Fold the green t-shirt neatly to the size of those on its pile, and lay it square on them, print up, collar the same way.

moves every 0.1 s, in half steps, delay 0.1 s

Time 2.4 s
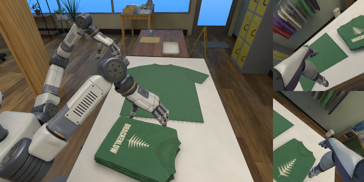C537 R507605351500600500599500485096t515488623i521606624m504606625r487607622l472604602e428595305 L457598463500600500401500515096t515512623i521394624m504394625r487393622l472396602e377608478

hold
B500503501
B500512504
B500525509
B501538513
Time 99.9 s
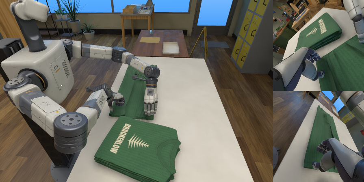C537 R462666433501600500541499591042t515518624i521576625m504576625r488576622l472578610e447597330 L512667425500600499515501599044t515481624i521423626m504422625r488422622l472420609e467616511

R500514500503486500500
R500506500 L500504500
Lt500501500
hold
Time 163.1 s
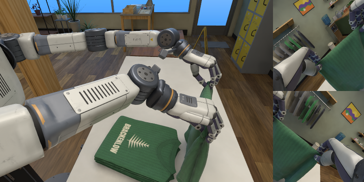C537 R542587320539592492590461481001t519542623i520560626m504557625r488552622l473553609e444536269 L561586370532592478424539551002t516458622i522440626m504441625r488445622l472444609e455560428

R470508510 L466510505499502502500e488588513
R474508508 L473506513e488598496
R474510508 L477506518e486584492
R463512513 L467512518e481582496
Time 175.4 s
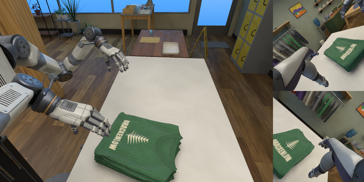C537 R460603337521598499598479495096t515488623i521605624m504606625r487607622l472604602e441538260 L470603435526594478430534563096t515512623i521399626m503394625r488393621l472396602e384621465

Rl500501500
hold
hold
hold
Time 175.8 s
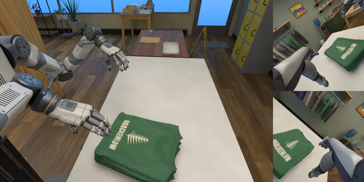C537 R460602336521598499598479495096t515488623i521605624m504606625r487607622l472603603e440537259 L471602436526594478430534563096t515512623i521399626m503394625r488393621l472396602e384620466

hold
hold
hold
hold
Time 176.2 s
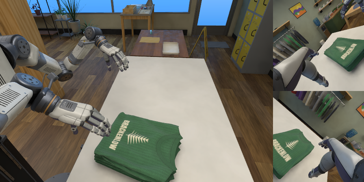C537 R460602336521598499598479495096t515488623i521605624m504606625r487607622l472603603e440537259 L471602436526594478430534563096t515512623i521399626m503394625r488393621l472396602e384620466

hold
hold
hold
hold
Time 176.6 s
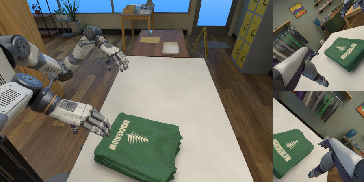C537 R460602336521598499598479495096t515488623i521605624m504606625r487607622l472603603e440537259 L471602436526594478430534563096t515512623i521399626m503394625r488393621l472396602e384620466

done
